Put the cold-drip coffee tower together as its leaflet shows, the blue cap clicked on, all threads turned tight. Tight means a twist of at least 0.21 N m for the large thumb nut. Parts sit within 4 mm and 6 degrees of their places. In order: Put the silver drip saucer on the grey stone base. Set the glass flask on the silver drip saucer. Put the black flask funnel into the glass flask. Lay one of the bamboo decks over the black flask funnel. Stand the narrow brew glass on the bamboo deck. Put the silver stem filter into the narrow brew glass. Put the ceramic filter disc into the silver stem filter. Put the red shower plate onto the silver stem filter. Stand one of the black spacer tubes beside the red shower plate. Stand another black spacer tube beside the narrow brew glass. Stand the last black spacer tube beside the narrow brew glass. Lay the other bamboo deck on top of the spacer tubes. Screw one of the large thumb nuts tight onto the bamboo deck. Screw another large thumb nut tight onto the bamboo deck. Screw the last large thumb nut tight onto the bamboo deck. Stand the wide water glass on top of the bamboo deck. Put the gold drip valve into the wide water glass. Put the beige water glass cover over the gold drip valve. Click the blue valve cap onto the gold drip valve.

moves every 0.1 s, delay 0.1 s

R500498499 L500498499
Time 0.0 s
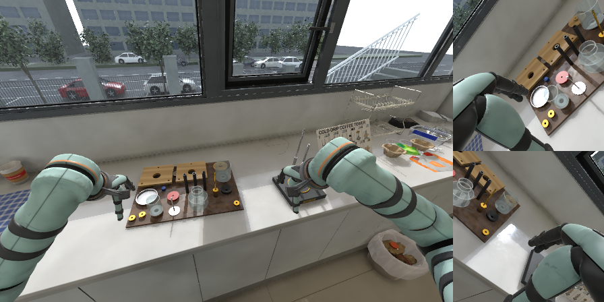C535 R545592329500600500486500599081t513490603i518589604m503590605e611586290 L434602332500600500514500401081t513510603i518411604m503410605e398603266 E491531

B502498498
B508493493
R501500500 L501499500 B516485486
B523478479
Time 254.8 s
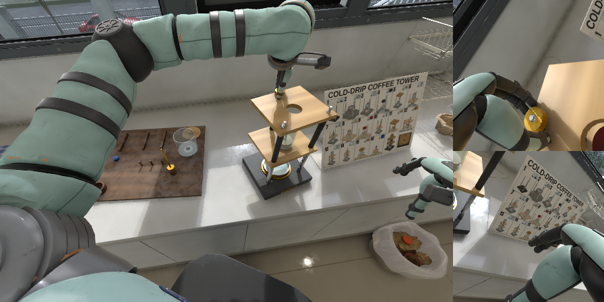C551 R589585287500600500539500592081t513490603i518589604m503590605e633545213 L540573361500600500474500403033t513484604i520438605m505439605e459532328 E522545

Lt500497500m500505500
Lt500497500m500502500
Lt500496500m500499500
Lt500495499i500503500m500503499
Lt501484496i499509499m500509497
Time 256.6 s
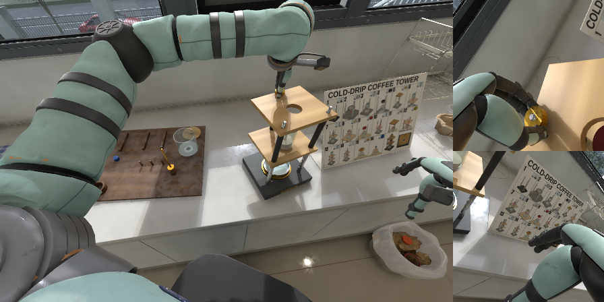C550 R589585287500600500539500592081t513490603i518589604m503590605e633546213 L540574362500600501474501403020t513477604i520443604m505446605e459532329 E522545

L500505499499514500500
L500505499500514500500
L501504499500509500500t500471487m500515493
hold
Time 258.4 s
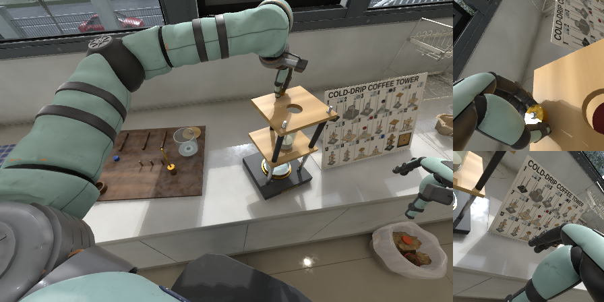C551 R589585287500600500539500592081t513490603i518589604m503590605e634546213 L540574362500600500441500419020t518477604i520442605m504447605e453538330 E522545

L501498498t500501500i500498500m500498500
L500496498t500501500i500497500m500498500
L500492498t499506500i500494500m500493500
L499489498t497509500i500492501m501489500
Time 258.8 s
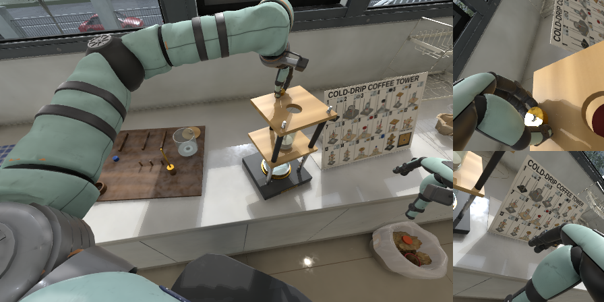C551 R589585287500600500539500592081t513490603i518589604m503590605e633545213 L540573361500600500441500419026t518480604i520439605m504444605e452537330 E522545

L499489499t496508500i500495501
L499492500t496504500i500499500m501495500
L499494499t497501500
Li500501500
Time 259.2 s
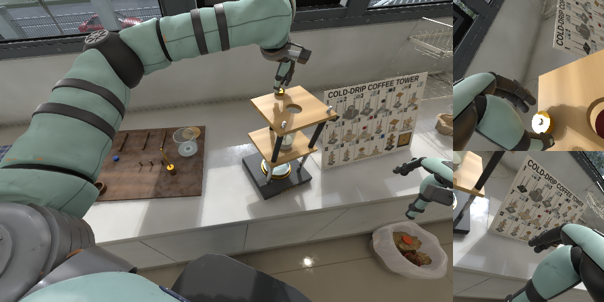C551 R589585287500600500539500592081t513490603i518589604m503590605e633545213 L540569361500600500441500419041t514487604i520434605m505434605e453535329 E522545

hold
hold
L499499499500493500500t499494500i500506500m500505500
L499499499500486500500t499488500i500511500m500511500
L499500499500484500500t500494500i500506500m500507500
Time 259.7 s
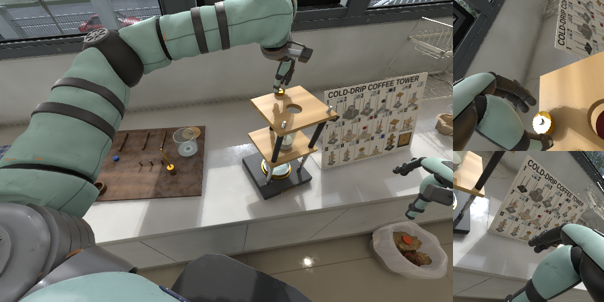C551 R589585287500600500539500592081t513490603i518589604m503590605e633545213 L540569361500600500444500417039t513487604i520435605m505435605e453534329 E522545

L499499499500484500500t501492499i500504499m500504499
L499500499500484500500t501500500i500503500m500502500
L499499499500485500500t500497500i500504500m500504500
L499499499501490500500
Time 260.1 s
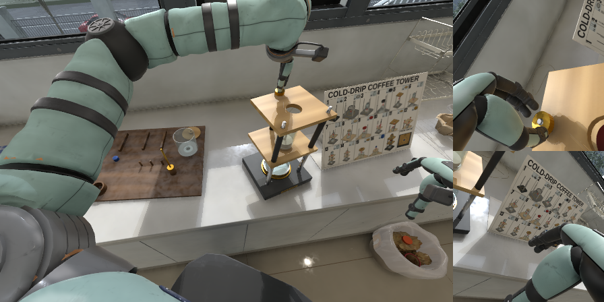C551 R589585287500600500539500592081t513490603i518589604m503590605e633545213 L540569361500600499466500406022t513477604i520443605m505443605e457531328 E522545

Lt501489497i499505498m500505498
L498499499500500500500t500499500i500501500m500501500
L498498499t500495499i500503499m500503499
Lt501488496i499507498m500506498
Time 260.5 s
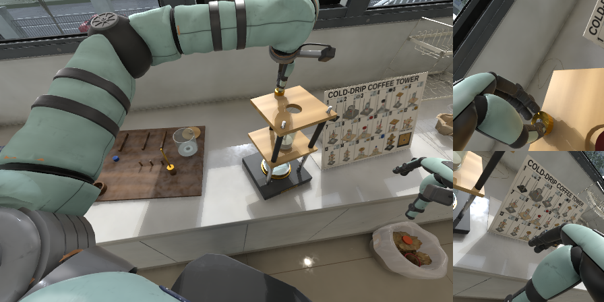C551 R588585287500600500539500592081t513490603i518589604m503590605e633545213 L540570361500600500475500403011t514472603i519448604m505447604e459530327 E522545

Lt499500500i500500501m500500501
L499499499t499505501i500496501m500497501
Lt499509503
hold
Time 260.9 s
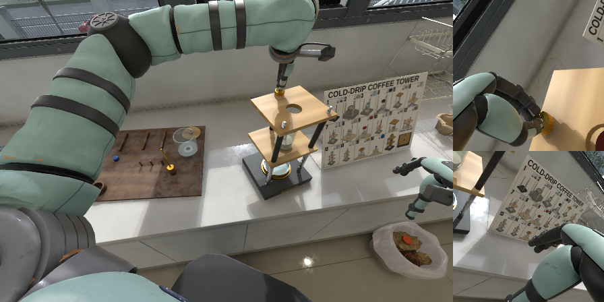C551 R589585287500600500539500592081t513490603i518589604m503590605e633545213 L540569361500600500475500403008t513470603i519449605m505449605e459530327 E522545

hold
L499501499
L499503500
L498504500
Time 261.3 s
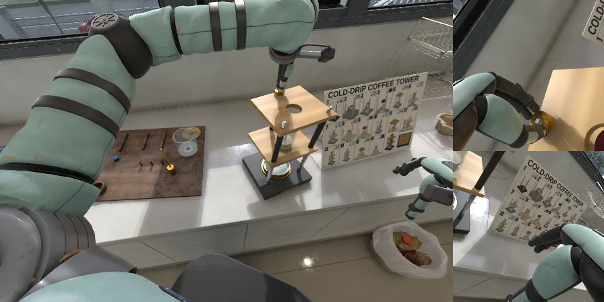C551 R589585287500600500539500592081t513490603i518589604m503590605e633545213 L540570361500600500475500403016t513475604i520446605m505446605e459530327 E522545

L498505499
L498506499m500499501
L498508499m500499502
L498510500
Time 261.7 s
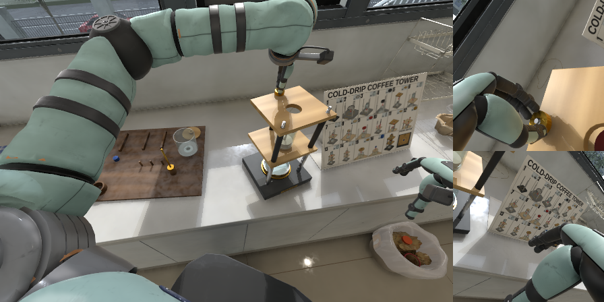C550 R589586287500600500539500592081t513490603i518589604m503590605e633546213 L540571362501600501474501403016t513475604i520446605m505446603e459531328 E522545

L498512500t500497500i500501500m500498502
Lt501492498i500503499m500501501
L498512500t501487496i500506498m500503500
Lt501487496i499506498m500504500
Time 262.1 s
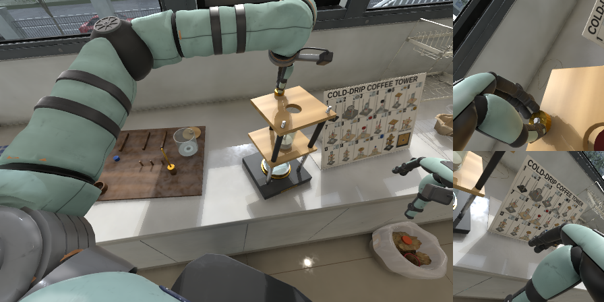C550 R589586288500600500539500592081t513490603i518589604m503590605e633546214 L541571362501600501474501403013t513472604i520447605m505446603e460531329 E522545

Lt501488496
L499512500498501501500t502486495i499506498m500505499
L499513500499505501500
L498513500499510500500t502486495
L498513501499513500500t501485495i499507498m500504500
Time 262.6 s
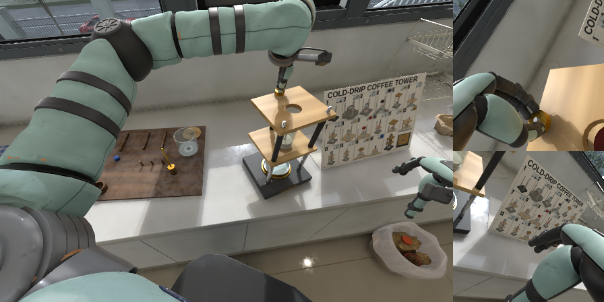C550 R589586288500600500539500592081t513490603i518589604m503590605e634546215 L541571362501600501469501405012t513471603i520446604m505447603e459532329 E522545

L499514501499513501500t501484494i499509498m500505499
L499514501499513501500
L499514501499513501500
L499514501499508501500t500485495m499504500
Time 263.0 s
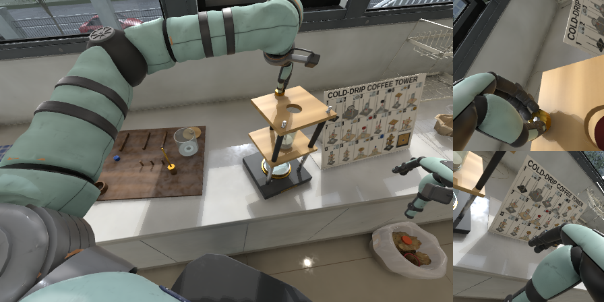C550 R589586288500600500539500592081t513490603i518589604m503590605e634546215 L541571362501600501452502412012t515471603i519446605m506448603e456534330 E522545

hold
Lt500487496i500507499m499502500
Lt500489496m500501500
L499514501498502501500t500491497i500504499m500500501
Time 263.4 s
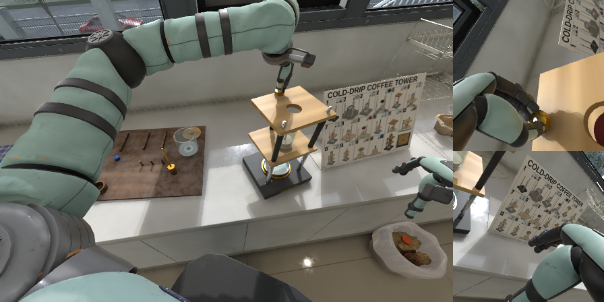C550 R589586288500600500539500592081t513490603i518589604m503590605e634546215 L541571362501600501448502415011t514471604i519446605m505449603e454535331 E522545

L499514501499507501500t499493498m500498501
L499514501499512501500t499495499i500503500
L499514501499514501500t499494498
L499514501499513501500t499491498i500505499m500499501
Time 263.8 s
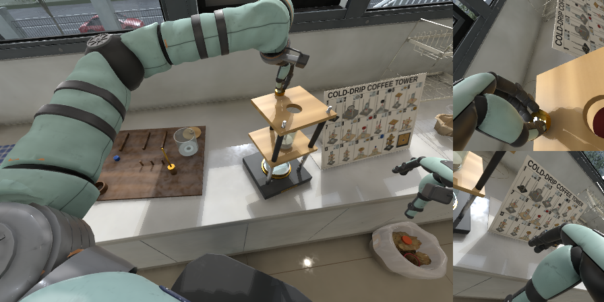C550 R589585288500600500539500592081t513490603i518589604m503590605e634546215 L541571362502600501438502421011t515471603i519446605m505450603e453537331 E522545

L500514501499508502500
hold
hold
L500514501499507501500t498493498m500498501
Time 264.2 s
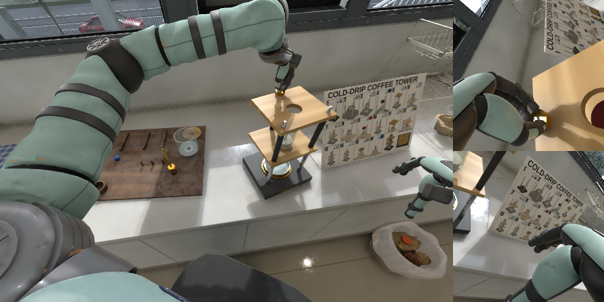C550 R589585288500600500539500592081t513490603i518589604m503590605e634546215 L541571362501600500432501427011t515471604i519446605m505450603e452538331 E522545

L500514501499513501500t498494498i500504499
L499514501500514501500t498495499i500504500
L499514501500513501500m501497502
L500514501499509501500t498493498m501498501
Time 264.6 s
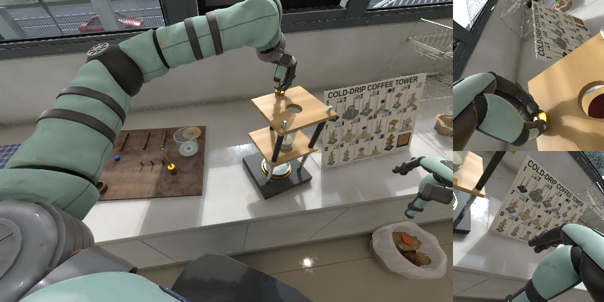C550 R589585288500600500539500592081t513490603i518589604m503590605e634546214 L541571362502600501421502439011t516471604i519446604m505450603e451540331 E522545

Lt497493498
Lt497494498m500498501
Lt497496499i500502500m500497501
L499515501500502502500t496497499m500496501
L499514501500507502500
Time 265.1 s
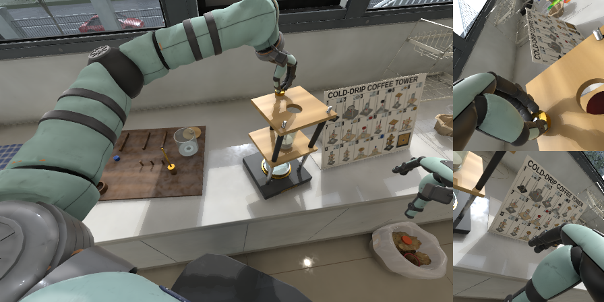C550 R589585288500600500539500592081t513490603i518589604m503590605e634546215 L541571362502600500418502443011t517472604i519446605m505449603e451542332 E522545

L499514501499512502500t497496499m500498501
L499514501499514501500t497492498i501504500m500500501
L499514501500513501500t497489497i500506499m500501501
L499514502500508501500m500501500
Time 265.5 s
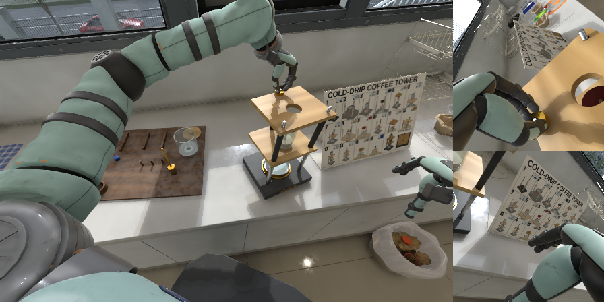C550 R589585288500600500539500592081t513490603i518589604m503590605e634546215 L541571362502600500410502457011t518471603i519446605m505449603e450543332 E522545

L499514502t496490497
Lt496492498i500504499m500499501
Lt496495498i500503499m500498501
L499514503500502502500t496496499m500497502
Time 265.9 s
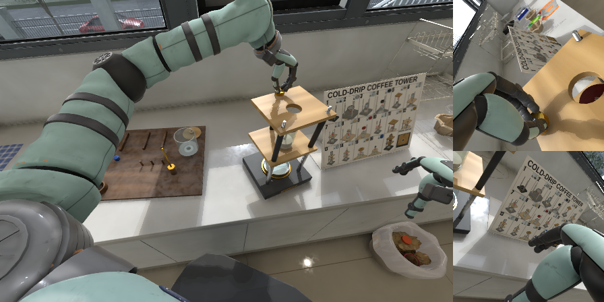C550 R589585288500600500539500592081t513490603i518589604m503590605e634546215 L541571362502600500408502461010t517470603i519447605m505450603e451544332 E522545

L499514503500507501500t496497500i500502500
L499514503500511501500t496495499i500503500m500498502
L499514503500513501500t496492498i500504499m500499501
L499514503500513501500t496494498m501498501
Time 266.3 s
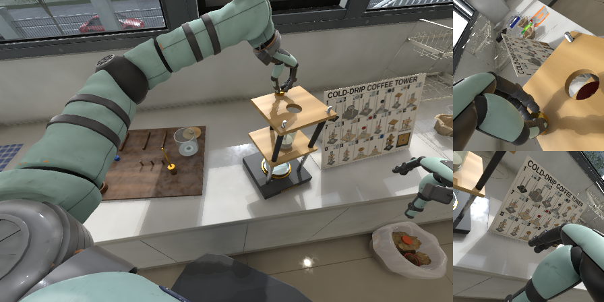C550 R589585288500600500539500592081t513490603i518589604m503590605e634546215 L541571362501600500405501470009t518470603i519447605m505450602e451545332 E522545

L499513503500509501500t495495499
Lt495496499i500503500m501497502
Lt495495499
L499513503
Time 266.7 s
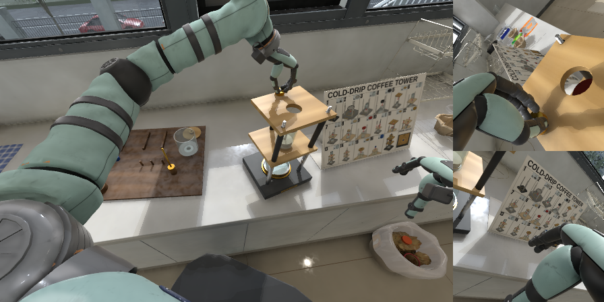C550 R589585288500600500539500592081t513490603i518589604m503590605e634546215 L540571362501600500402501482008t519470603i520447605m505451602e452547332 E522545

hold
L499510503t494497499i500503499
L499507503t494498500m500496503
L499504503t494499500i500502500m500495503
L499500503i500501500
L499497503t494499500
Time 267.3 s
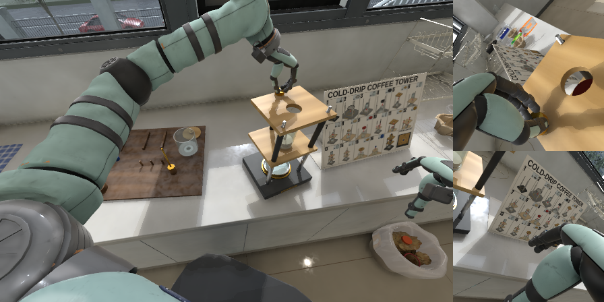C550 R589585288500600500539500592081t513490603i518589604m503590605e633546214 L540571361501600500402501482008t519470603i520447605m505451602e452546332 E522545

L498495502t494500500i500499500m500495502
L498494501500500500500t495500500
L499494500t497500500i499500500
L499495498t499504501i500499501m500501501
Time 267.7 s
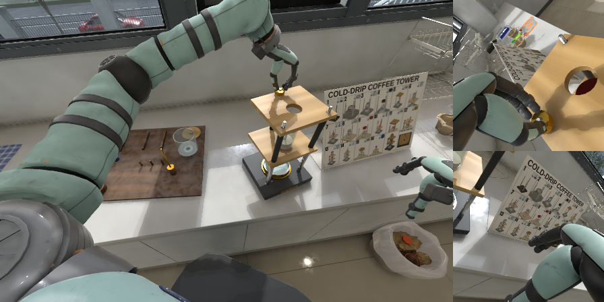C551 R589585287500600500539500592081t513490603i518589604m503590605e633545213 L540570361500600500402500482013t514471604i520447605m505446605e452545330 E522545

hold
hold
hold
hold
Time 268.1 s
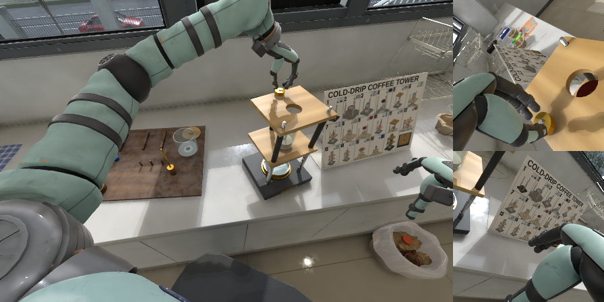C551 R589585287500600500539500592081t513490603i518589604m503590605e633545213 L540569361500600500402500482016t513475605i520446606m505446605e452545331 E522545

hold
L499500499
hold
hold
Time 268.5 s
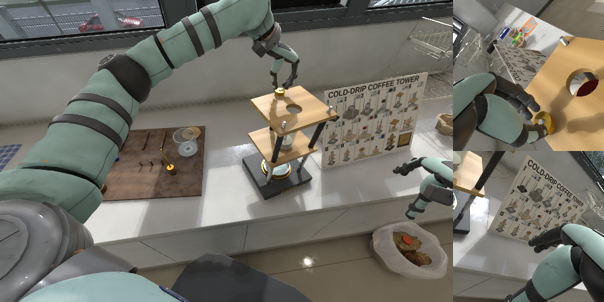C551 R589585287500600500539500592081t513490603i518589604m503590605e633545213 L540569361500600500402500482016t513475605i520446606m505447605e452545330 E522545

hold
L499499499500484500500t500504500i500496500m500495500
L500499499500469500500t500510500i500490500m500490500
L500499499500464500500t500511500i500489500m500488500
L500499498500463500500
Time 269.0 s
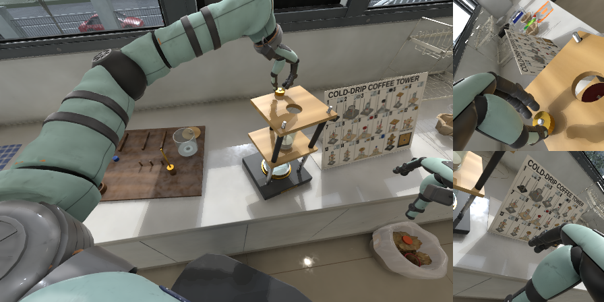C551 R589585287500600500539500592081t513490603i518589604m503590605e633545213 L540569361500600500408500460024t513478605i520442606m505442605e450542330 E522545

L500498499500463500500
L499499499500463500500
L500499499500463500500e520477494
L500499499500466500500
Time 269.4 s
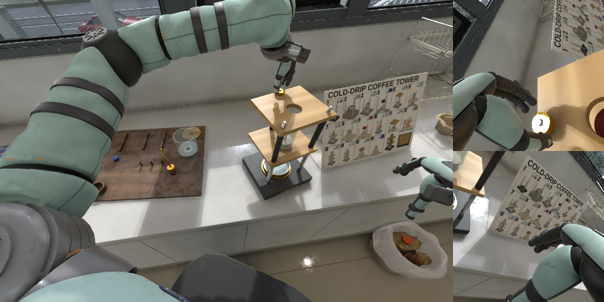C551 R589585287500600500539500592081t513490603i518589604m503590605e633545213 L540569361500600500445500417040t513486605i520435606m505434606e453533329 E522545

L499498499500479500500
hold
L498499499500499500500
hold
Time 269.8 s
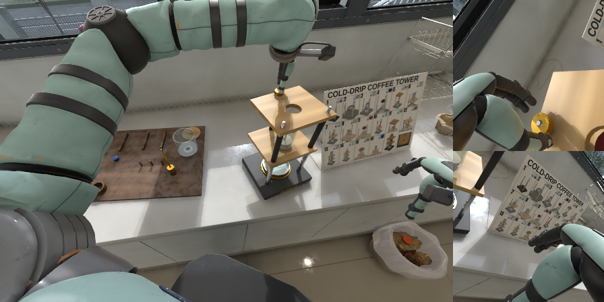C550 R588586287500600500539500592081t513490603i518589604m503590605e633545213 L540569361501600500474500403040t513486605i520434606m505434606e459528327 E522545

hold
L499499499
L500503499
L499507499
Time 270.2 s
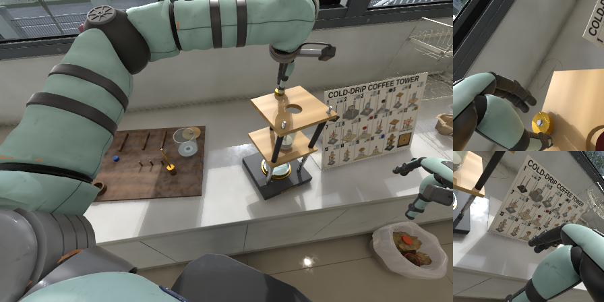C551 R589585287500600500539500592081t513490603i518589604m503590605e633545213 L541569361501600500474500403040t513486605i520434606m505434606e459527327 E522545

L498508499
L499507499
L499503499
hold
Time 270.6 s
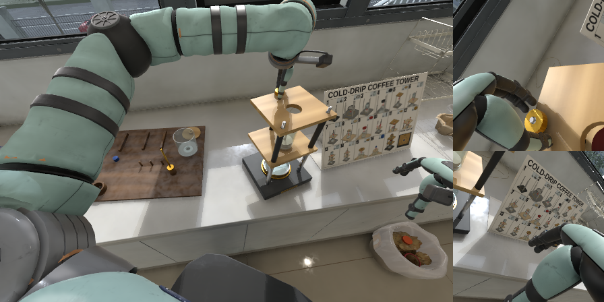C551 R589586287500600500539500592081t513490603i518589604m503590605e633545213 L541573361501600500474500403040t513486605i520434606m505434606e459529327 E522545

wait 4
L498498499
hold
hold
hold
L499499501
L498499501
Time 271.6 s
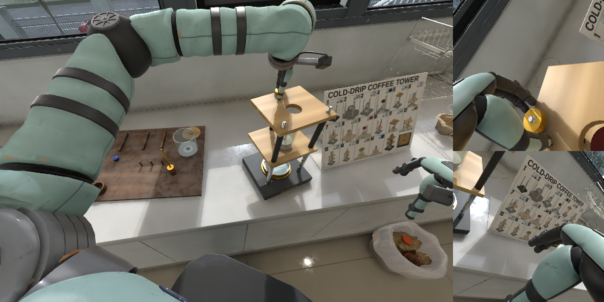C551 R589586287500600500539500592081t513490603i518589604m503590605e633545213 L540573361501600500474500403040t513486605i520434606m505434606e459529327 E522545

L498499500
hold
hold
Lt500495500i500504500m500503500
Lt500493500i500506500m500506500
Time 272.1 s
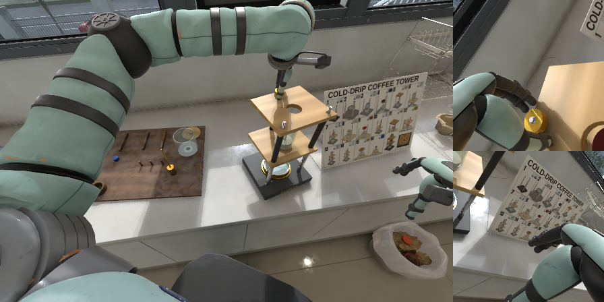C551 R589586287500600500539500592081t513490603i518589604m503590605e633545213 L540573362501600500474500403040t513486605i520434606m505434606e459530327 E522545

Li500507500
Lt500494500i500507500m500506500
Lt500500499i500507500m500506500
Li500507500m500506500
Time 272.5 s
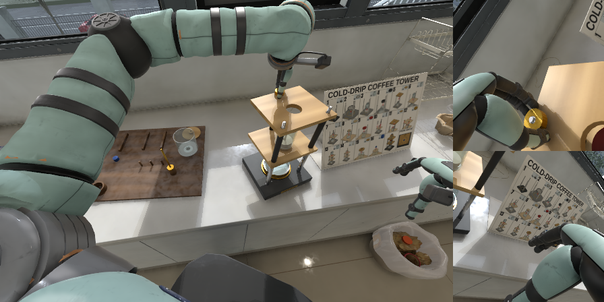C551 R589586287500600500539500592081t513490603i518589604m503590605e633545213 L540573362501600500474500403027t513481605i520443606m505441606e459530328 E522545

Li500508499m500506499
Li500502499m500506500
Lt500493499i499506498m500503499
Lt502480495i498510496m500507496
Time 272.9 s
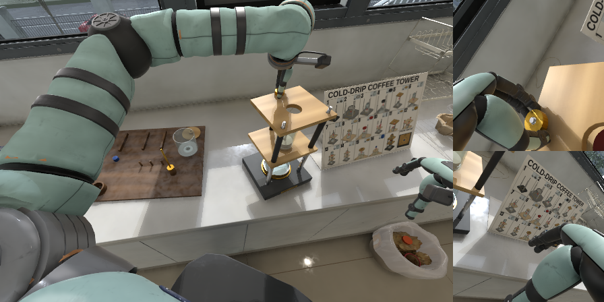C551 R588586287500600500539500592081t513490603i518589604m503590605e633545213 L540573362501600500474500403024t513483604i521447606m505446606e459530327 E522545

Lt503469489i497516494m500512493
Lt503468488i497517494m500514493
Li497518493
Lm499515493
hold
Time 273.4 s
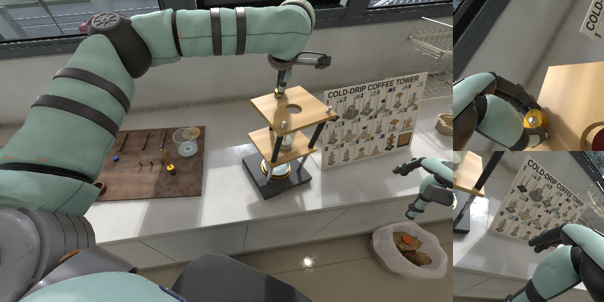C551 R588586287500600500539500592081t513490603i518589604m503590605e633545213 L540573362501600500474500403020t514479604i521448605m506446605e459530327 E522545

hold
L498500499
L498502499
L498503499
L498504499500501501500
L498504499500506501500
L498504499499512500500
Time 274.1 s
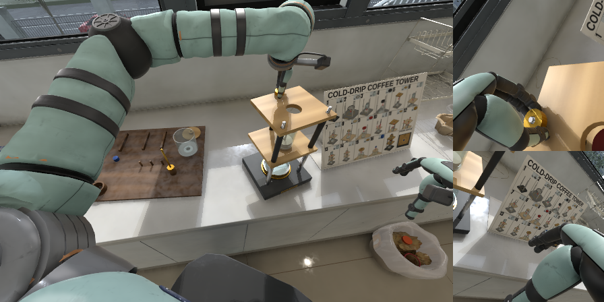C550 R589586287500600500539500592081t513490603i518589604m503590605e633546213 L540574362501600500474501403020t514479604i521448605m506446605e459530328 E522545

L498504499499515500500
L498504499500515500500
L499504498500509500500m499512494
hold
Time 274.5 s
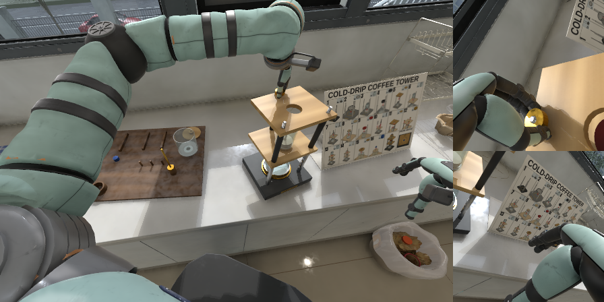C550 R589586287500600500539500592081t513490603i518589604m503590605e633546213 L540574362501600501456501410019t516480604i521448605m506448604e455533329 E522545

L499504498499501501500
hold
Lt498469487m499512495
L499504498499503500500
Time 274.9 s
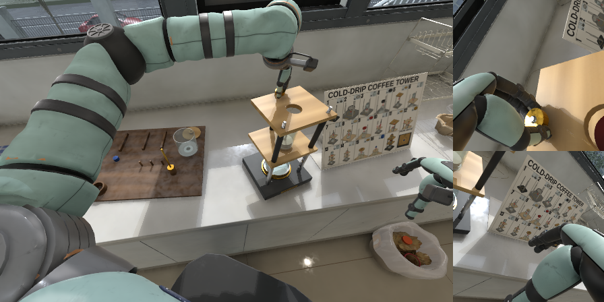C550 R589586287500600500539500592081t513490603i518589604m503590605e633546213 L540574362501600500454501411019t516479604i521448605m505448604e455533329 E522545

L499504498499509501500
L499504498500515501500
L499504498500512500500
hold
